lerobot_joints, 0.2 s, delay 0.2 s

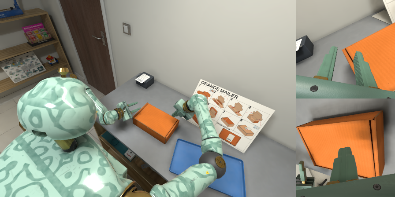R joints 84 27 -69 70 125 -95 66, 598 -96 967, -1 51 -86, 1 -86 -51, 0. L joints 94 43 -125 128 3 -90 107, 525 133 956, 95 -24 -20, -31 -77 -55, 30. Torso joints 299. Base. Camera 51 -277 1657, 58 40 -71, 59 -81 2
{"right_j1.pos": 84.0, "right_j2.pos": 27.0, "right_j3.pos": -68.7, "right_j4.pos": 69.6, "right_j5.pos": 125.1, "right_j6.pos": -95.3, "right_j7.pos": 66.5, "right_grip.pos": 0, "left_j1.pos": 93.8, "left_j2.pos": 42.8, "left_j3.pos": -125.2, "left_j4.pos": 128.3, "left_j5.pos": 3.0, "left_j6.pos": -89.9, "left_j7.pos": 107.1, "left_grip.pos": 27, "t1.pos": 298.7, "forward.pos": 0.0, "left.pos": 0.0, "turn_left.pos": 0.0}

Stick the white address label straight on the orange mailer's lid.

{"right_j1.pos": 84.0, "right_j2.pos": 27.1, "right_j3.pos": -68.7, "right_j4.pos": 69.7, "right_j5.pos": 125.1, "right_j6.pos": -95.3, "right_j7.pos": 66.5, "right_grip.pos": 0, "left_j1.pos": 93.5, "left_j2.pos": 51.2, "left_j3.pos": -124.2, "left_j4.pos": 113.7, "left_j5.pos": -9.2, "left_j6.pos": -70.6, "left_j7.pos": 84.5, "left_grip.pos": 27, "t1.pos": 298.7, "forward.pos": 0.0, "left.pos": -0.1, "turn_left.pos": 0.0}
